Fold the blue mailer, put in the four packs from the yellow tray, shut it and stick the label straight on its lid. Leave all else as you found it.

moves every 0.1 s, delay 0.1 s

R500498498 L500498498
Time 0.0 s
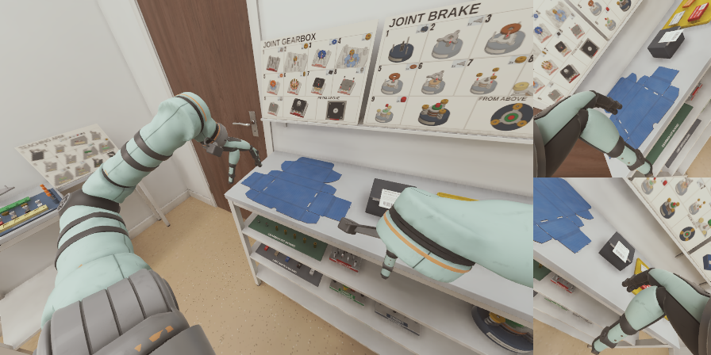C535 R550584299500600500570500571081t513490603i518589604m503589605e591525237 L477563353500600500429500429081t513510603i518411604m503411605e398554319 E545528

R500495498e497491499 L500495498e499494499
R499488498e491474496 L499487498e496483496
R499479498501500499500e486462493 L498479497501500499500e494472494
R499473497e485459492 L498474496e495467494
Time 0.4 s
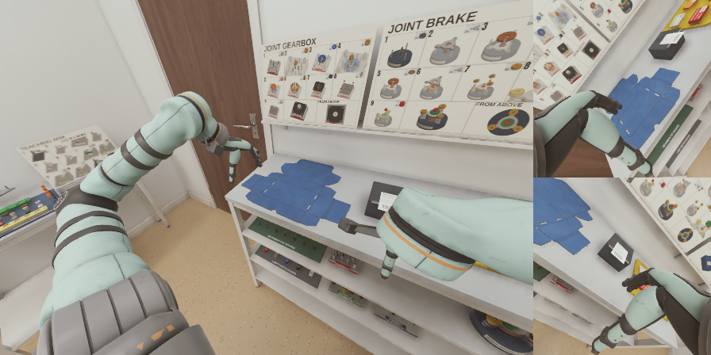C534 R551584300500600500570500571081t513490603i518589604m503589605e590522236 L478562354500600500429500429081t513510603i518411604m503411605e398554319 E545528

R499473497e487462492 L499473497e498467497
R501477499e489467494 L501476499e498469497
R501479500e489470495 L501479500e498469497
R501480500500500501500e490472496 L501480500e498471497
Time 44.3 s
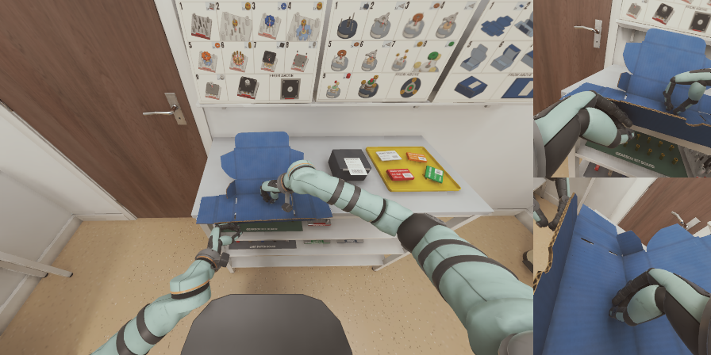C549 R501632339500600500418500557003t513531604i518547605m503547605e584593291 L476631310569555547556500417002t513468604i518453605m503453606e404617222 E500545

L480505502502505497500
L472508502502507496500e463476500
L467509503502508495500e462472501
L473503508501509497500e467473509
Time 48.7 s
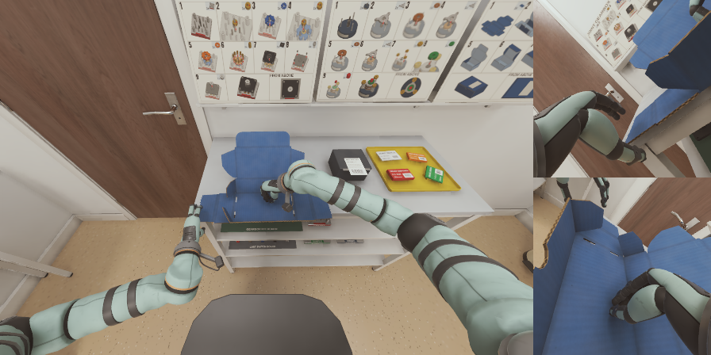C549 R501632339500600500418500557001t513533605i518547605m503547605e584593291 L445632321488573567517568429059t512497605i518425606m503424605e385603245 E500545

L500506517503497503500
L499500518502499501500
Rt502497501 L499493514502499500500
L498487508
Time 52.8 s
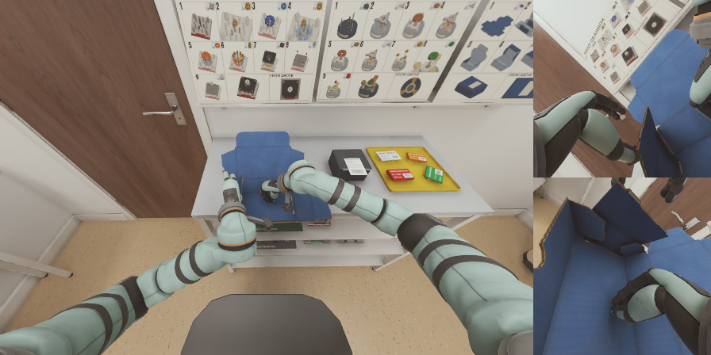C549 R501632339500600500418500557001t513533605i517547605m503547605e584593291 L473605332481576562521565427059t513497605i518425606m503424605e422618265 E500545

Rt501497500
L496498500499501499500t500496500i500503500m500505500
L488496499498502499500
Rt501497501i501500500 L479493498497504499500t500495500m500505500
L474491498495506499500t500496500i500503500m500505500e468491496
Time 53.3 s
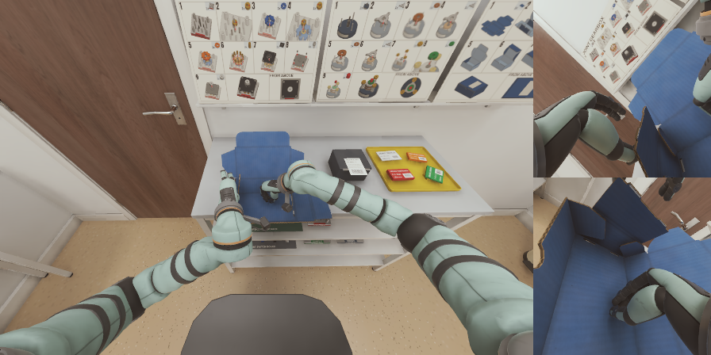C549 R501632339499600500418500557002t513532604i517546605m503547605e584593291 L471604331483577561521563426054t513494605i518427606m503428605e420617264 E500545

L477488500492508499500t500496500i500503500m500505500
L485486502489510498500t500496500i500503500m500505500
L494488503488511499500t500496500i500504500m500505500
L501491504488512500500t500496500i500504500m500505500
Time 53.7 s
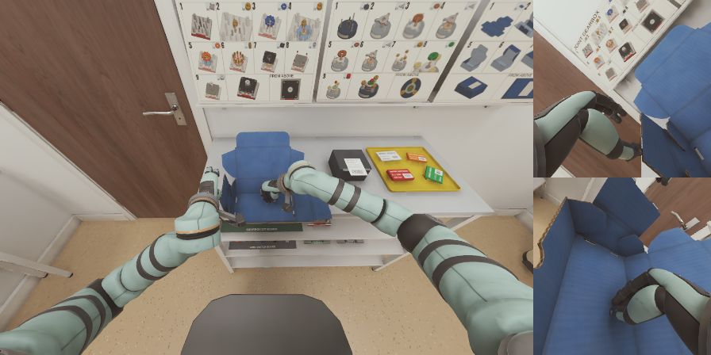C549 R501632339500600500418500557002t513532604i518546605m503547605e584593291 L462600331492585553512553416045t513490605i518430606m503434605e409614264 E500545

L507495504487512500500t500496500i500504500m500505500
Ri499500500 L513500503488512502500t500496500i500506500m500505500e508495516
L518504503489513503500t500496500m500506500e508494517
L520505503488513503500t500496500i500506500m500506500e510495517
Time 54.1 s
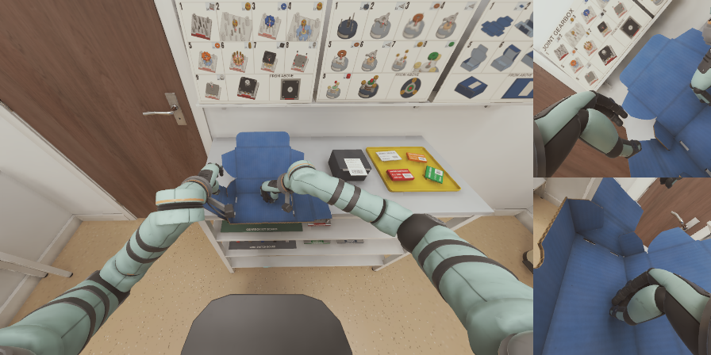C549 R501632339500600500418500557002t513532604i518546605m503547605e584593290 L465599332499593537495537407035t513485605i518435606m503440605e411612269 E500545

Rt502497501 L520505503488513503500t500496500i500507500m500506500
Ri500501501 L521506503488513502500t500496500i500507500m500506500
L519506502490512502500t500495500i500507500m500506500
L515504502492510502500t500495500i500507500m500506500
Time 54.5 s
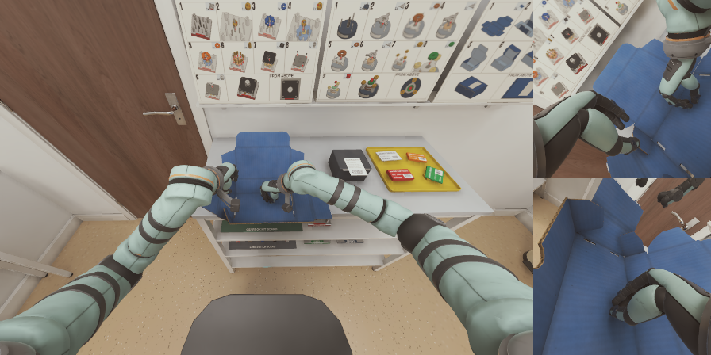C549 R501632339500600500418500557001t513532604i517546605m503547605e584593290 L474602333500598519474518405023t513481605i518443606m503447606e416609277 E500545

R501503498500502499500 L510503501494508501500t500495500i500507500
R501495496500505499500t502498501 L506504501497507500500t500495500i500506500
R500483494500507500500i501502500 L504505501498507500500t500495500
R500471492500509500500t499501500 L505506500498508500500t500495500
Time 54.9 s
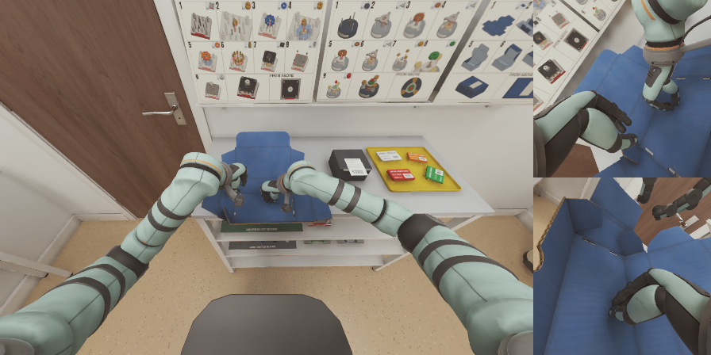C549 R501631338500600500420500559004t514530605i517547606m503547605e585593290 L479604333500600510461509408011t513475605i518451606m503453606e418607279 E500545

R509470492499512502500i500500499 L505508500498509500500t500494500
R524476494497514504500 L505508500498509500500t500497499i500503499m500502499
R537485496495515506500 L506508501498509500500t500497500i500501500m500501500
R545492498494515508500 L506509502499509501500
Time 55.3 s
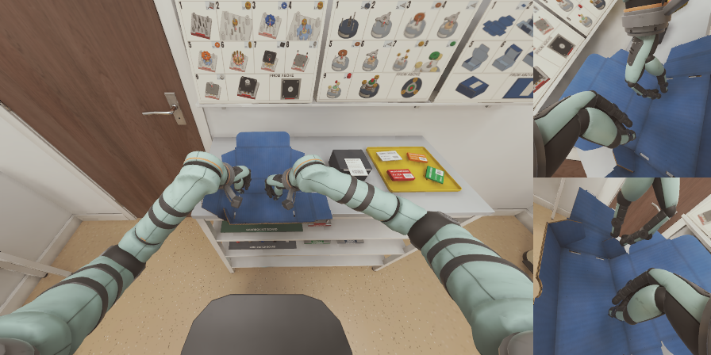C549 R507620335497600498431499573003t513531605i518547605m503547605e590590289 L482608334501600506449506414003t513469605i518453606m503453605e417607279 E500545

R548495500493514509500 L506509502498509501500i500499500
R547497500493514509500 L505509501498510500500
R540499501494514510500t500501500 L504509501498510500500
R530500503496513511500 L504510501498509500500
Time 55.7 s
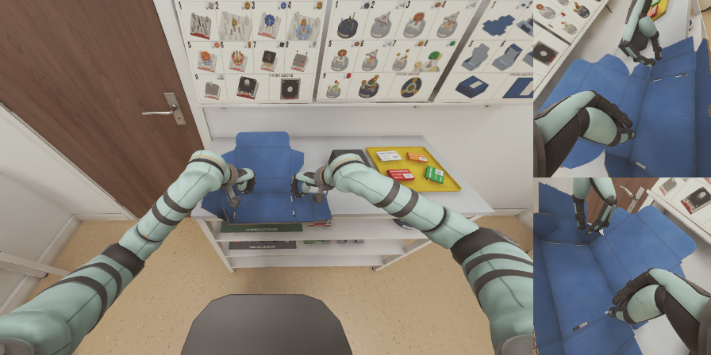C549 R526618335482598491450499586003t513531605i518547605m503547605e606588277 L484613335500600503437503422002t513468605i518454606m503454606e416606280 E500545

R522502505497513511500 L504512501498509500500
R517505506497513512500 L503514500499509500500
R514505506497513512500 L502516500499508500500
R511505506498513512500 L501517500500507500500
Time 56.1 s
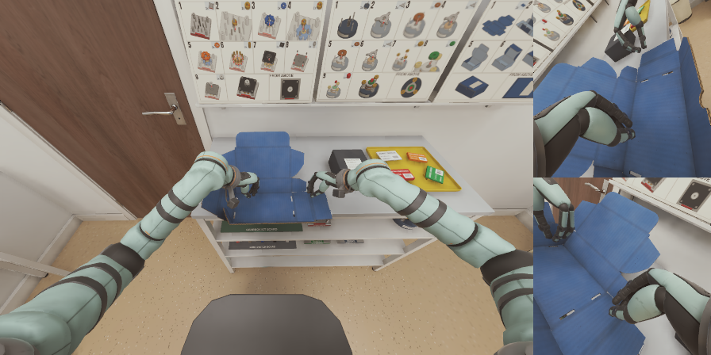C549 R537619337462592491469497595002t513532605i518547605m503547605e613589267 L486619335500600501426500432002t513468605i518453606m503454606e416606280 E500545

R510506507499513513500 L500516499500506500500
R510505506499512513500 L499516499500505500500
R510505506498512513500 L499515499500505500500
R509506507498513513500 L499513499500504500500
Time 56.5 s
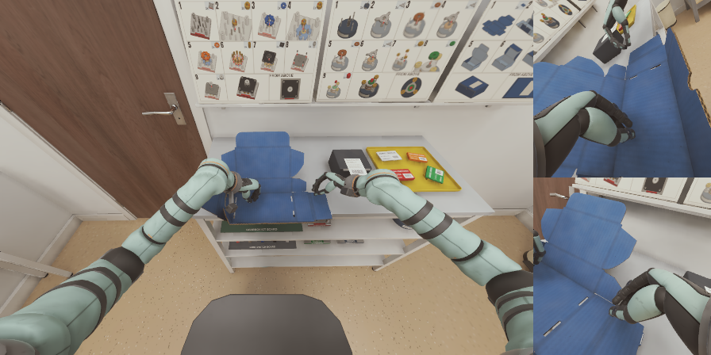C549 R542621341443582497489495599002t513532605i518547605m503547605e614594260 L486627336500600500420500440002t513468605i518453606m503454606e416608277 E500545

R509507508499512513500 L499510499
R508507510499511513500e490517489 L499507499e504505496
R505507514499510514500 L500505499
R500508521500508516500 L500504499
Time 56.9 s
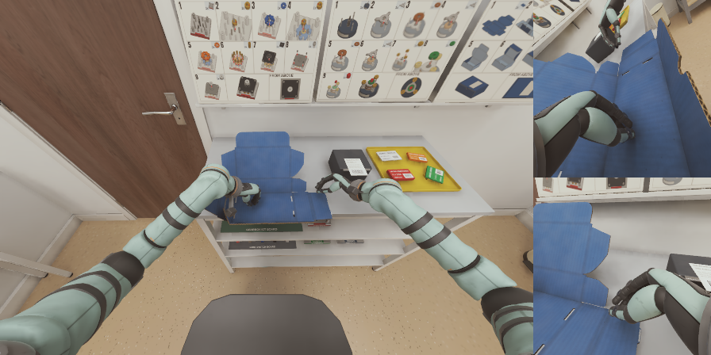C549 R545624345428569507508498600002t513532605i518547605m503547605e611600254 L486632336500600500418500443002t513468605i518453606m503454606e416609275 E500545

R496509525501505515500 L499506499m500499500
R494508526501503512500 L499507500
R495505520501501508500 L499508500
R497502509
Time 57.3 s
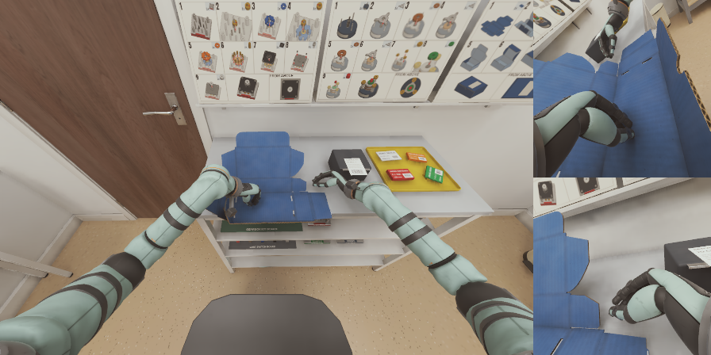C549 R544628356415551513516500599002t513532605i518547605m503547605e604604259 L486632336500600500418500443002t512468605i518453605m503454605e417610276 E500545

hold
R500498500500501500500
Lt500501500
hold
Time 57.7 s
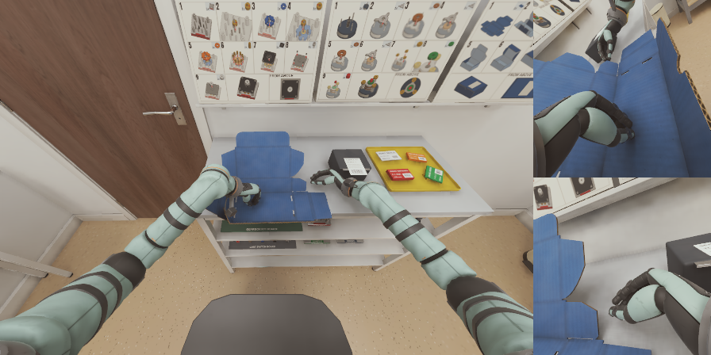C549 R544628359414548514516500599002t513532605i518547605m503547605e603605261 L486632336500600500418500443002t513468605i518454605m503453605e417610276 E500545

R497500500499500500500
R492501500496499500500
R487502500493499500500 Li500499500
R484503501490500499500 Lt501500500
